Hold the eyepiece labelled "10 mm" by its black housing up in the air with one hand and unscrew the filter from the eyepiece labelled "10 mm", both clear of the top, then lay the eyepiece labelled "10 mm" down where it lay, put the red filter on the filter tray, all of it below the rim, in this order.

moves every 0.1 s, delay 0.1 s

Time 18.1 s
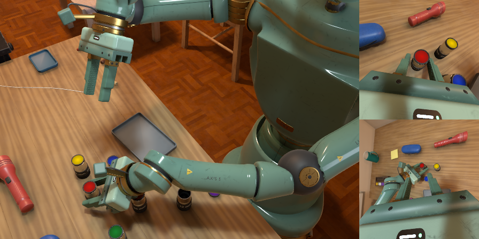C551 R457618366478578441427526563042e465622454 L447673340422562509512500599044e562641337

L500499501
L500499501500500500460
L500499501500500500460
L501499500500500500460
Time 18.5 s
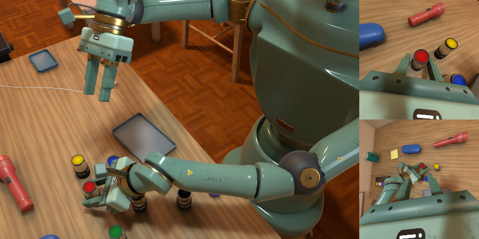C551 R457618366478578441427526563042e465622454 L447673340422562509512500599035e562641337

L501499500500500500490
L501499500500500500490
L500499500500500500490
hold
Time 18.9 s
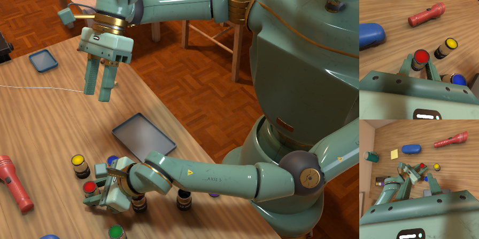C551 R457618366478578441427526563042e465622454 L447673340422562510512500599034e562641336

hold
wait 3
R500503493498508494500 L501484501
R499507484495516488500 L501467500
R498510476494520485500 L501454498498500501500
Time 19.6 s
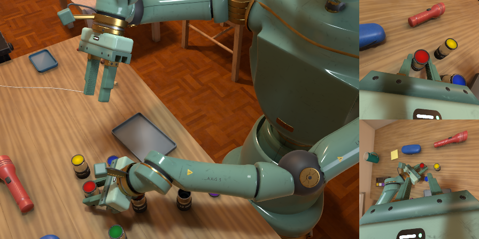C551 R457619365478578441430529565042e465622453 L447671340422562509512500599034e562640336

R498512471493520485500 L502453496496500502500
R497514468493520485500 L504467490490501504500e504488485
R497515468494520485500 L505485483485501506500
R497515467494521484500 L506495480482501507500
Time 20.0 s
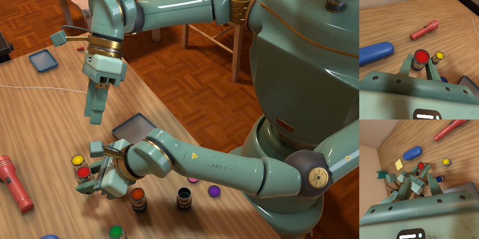C551 R456625352478578441464549579042e466624442 L448654337420560504512511599034e564635330

R498514467493521484500 L507496479482500507500
R498514468493521485500 L507496480482500507500
R498515469494520485500 L507496480482500507500
R500516473494520485500 L507495480482501507500
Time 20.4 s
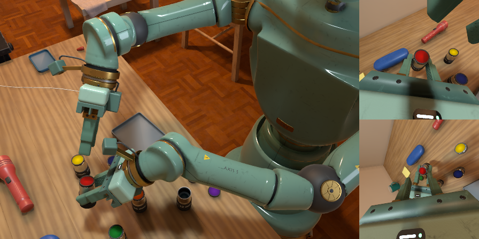C551 R455631340478578442496559580042e468625434 L450653329415552491511534594034e568637325

R502515478493521485500 L507495481482501507500
R503512485493521485500 L506495484485500506500
R503508491494519486500 L505496488488500505500
R502504496496512491500 L503497493
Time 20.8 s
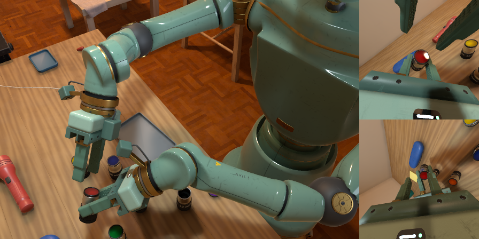C551 R455637330478578442533562571042e471628426 L453651321411541480507556582034e573640320

hold
hold
R500499501
hold
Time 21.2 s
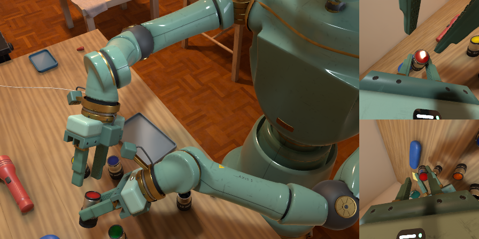C551 R455638329478578441545561565042e472628425 L454651320410537478506561579034e574641319

hold
L501499501499500500500
hold
R501498501
hold
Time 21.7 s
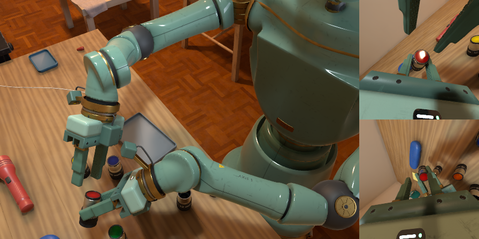C551 R455638329478578441545562565042e472628425 L454651320410537478506562578034e574641320

hold
R501499501
hold
R502501500500500500496
R506509496499500500500
R510517491
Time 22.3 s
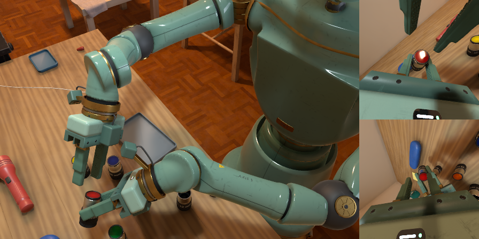C551 R456639329478578441545562565038e472628426 L454651320410537478506562578034e574641320

R508518490
R503512492
R501506495
R500502498
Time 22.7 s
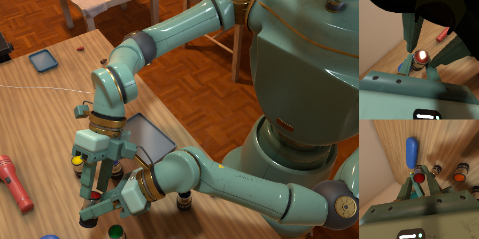C551 R458645325478578441545562564038e474632424 L454651319410537478506562578034e574641320

hold
R500500500500500500462
hold
hold
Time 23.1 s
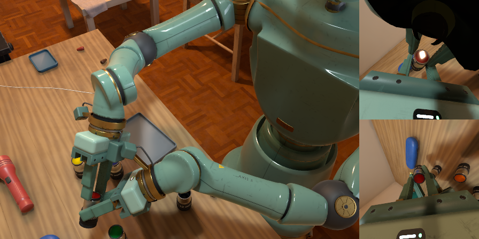C551 R458646325478578441545562565030e474632423 L454651319410537478506562578034e574641320

hold
R501500500500496502500
R501500500505480514500
R501500500510463528500
R501500500513454536500
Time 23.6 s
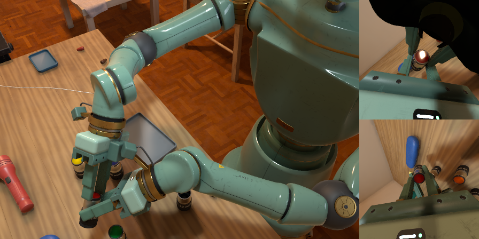C551 R458646325479578441524563574029e473632424 L454651319410537478506562578034e574641320

R501500500514452538500
R501500500514452538500
R500500500514452537500
R500500500514452537500
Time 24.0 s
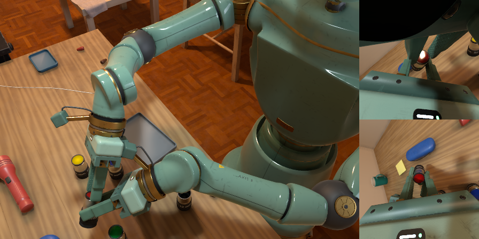C551 R458646325478578441450543575029e473631424 L454651319410537478506562578034e574641320

R500500500514452537500
R501499500514452538500
R501500500513453537500
R501500500514452537500
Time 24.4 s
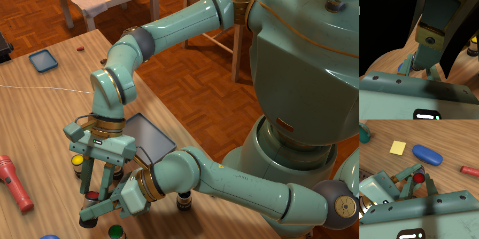C551 R458645325478578441403491524029e472629425 L454651319410537478506562578034e574641320

R500500500514452538500
R501500500514452538500
R501500500514452537500
R501500500514452537500
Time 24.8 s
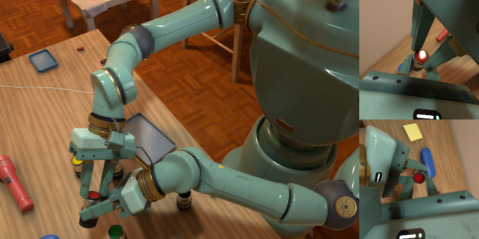C551 R458645325478578441429446455029e472628425 L454651320410537478506562578034e574641320

R501500500514451538500
R501500500513451538500
R501500500513452538500
R501500500513452538500
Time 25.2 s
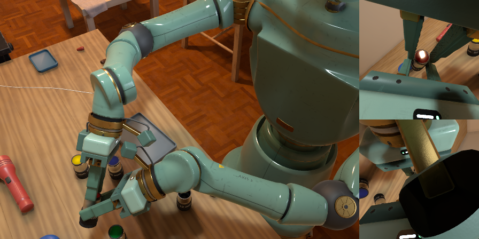C551 R458645325479578441507441420029e471627426 L454651320410537478506562578034e574641320

R501499500514452537500
R501499500514451537500
R501500500514451537500
R501500500513452537500
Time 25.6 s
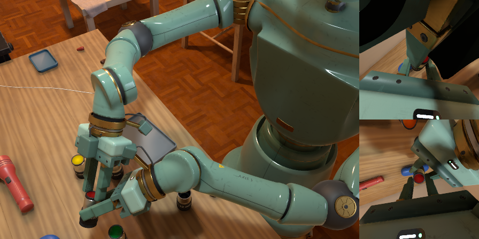C551 R458645325478578441581481445029e471626426 L454651320410537478506562578034e574641320

R501500500513455535500
R501500500508471522500
R501500500503488509500
hold
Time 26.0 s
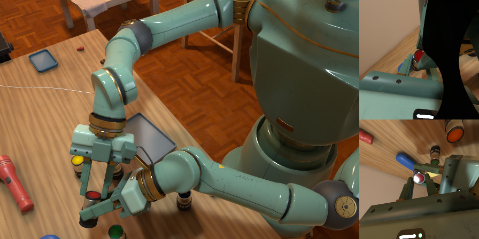C551 R458645325478578441596527500029e471626426 L454651319410537478506562578034e574641319

hold
R501500500500500500510
R500500500500500500507
R502500500
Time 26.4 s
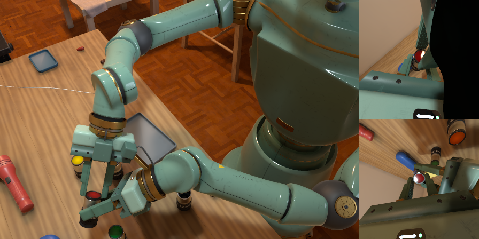C551 R458645325478577441596529502038e471626427 L454651320410537478506562578034e574641319

hold
R502499500499503497500
R501500500494519485500
R501500499489537471500
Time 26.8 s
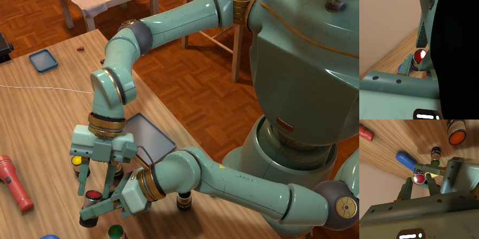C551 R458645325479578441597525498036e471626427 L454650320410537478506562579034e574641319

R501499499487547464500
R502498500486548463500
R502498500486549463500
R501497500486550463500
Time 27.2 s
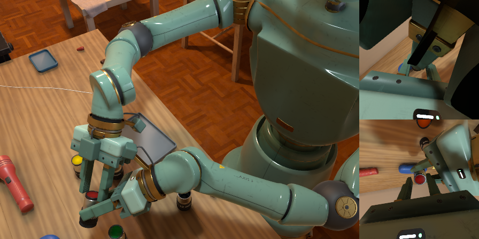C551 R458646325479578441581480445036e471627426 L454650319410537478506561579034e574641319

R498495499486551463500
R499498499486550463500
R500499500486548463500
R500499500486548463500
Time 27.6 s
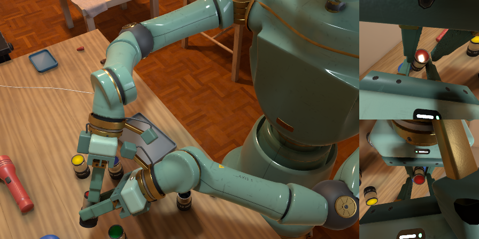C551 R458646325479578441507441420036e472628425 L454651320410537478506562579034e574641320

R501499500486548463500
R501499500486549463500
R503499499486548463500
R503499499485548462500
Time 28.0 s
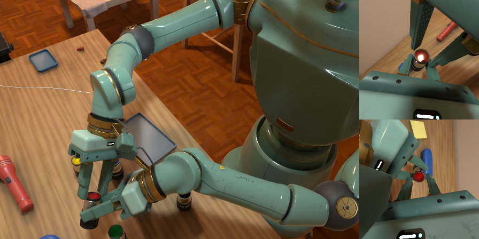C551 R457646326478578441429446455036e472629425 L454651319410537478507562578034e574641319

R502500500485548462500
R502500499485548462500
R502500499486547463500
R501499500486547463500
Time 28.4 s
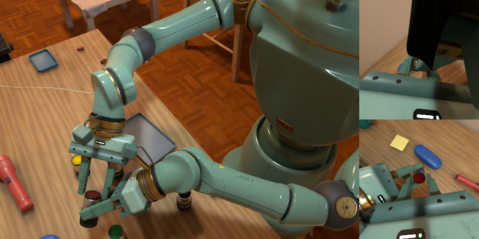C551 R458646325478578441406499533036e473631424 L454651320410537478506561579034e574641319

R502498500486548463500
R501497499486546465464
R501498499491529478500
hold
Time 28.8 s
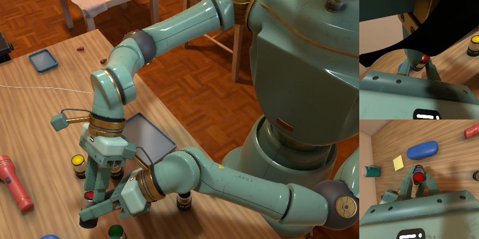C551 R458646325479578441449543575030e473632424 L454651319410537478506562579034e574641319

R501499500499502499500
R501499500500497503500
R501499500505480515500
R501499500511462529500
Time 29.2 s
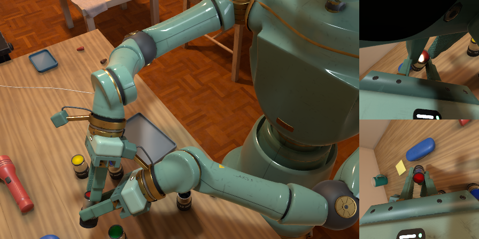C551 R458646325478577441459548578029e473632424 L454651319410537478506562579034e574641319

R501499500514453537500
R501499500514452538500
R501499500514451538500
R501499500514451538500
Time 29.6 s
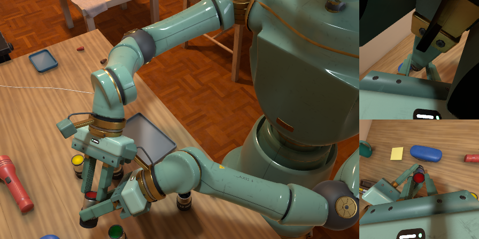C551 R458646325478577440409506541029e473631425 L454651319410537478506561579034e574641319

R501499500514451538500
R502499500514451539500
R502499500514451539500
R502499500514451538500
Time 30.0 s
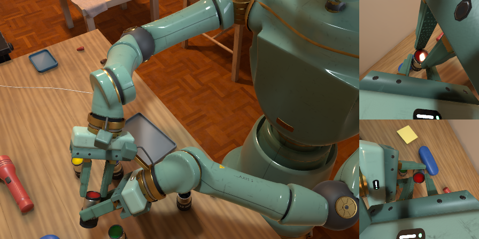C551 R458646325478578441415455472029e472630425 L454651319410537478506562579034e574641319

R502499499514451538500
R502499500514451538500
R502499500514450538500
R502500500514450538500
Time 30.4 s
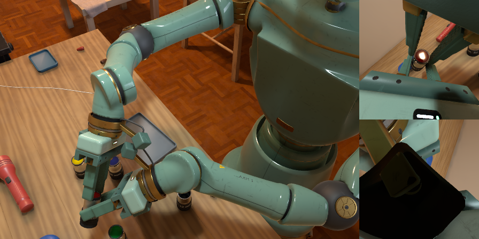C551 R457645325478577441485437424029e472628425 L454651319410537478506561579034e574641319

R502500500515451538500
R502500500515451538500
R502500500515451538500
R502500501514451538500
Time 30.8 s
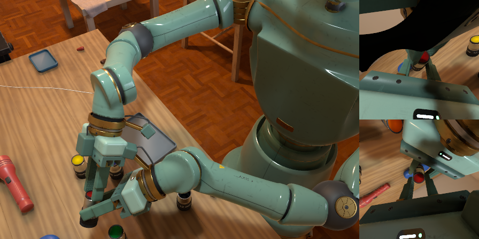C551 R458645325478577440566466432029e471627426 L454651320410537478506561579034e574641319

R501500501514452538500
R501500501514455536500
R501500501509471523500
hold
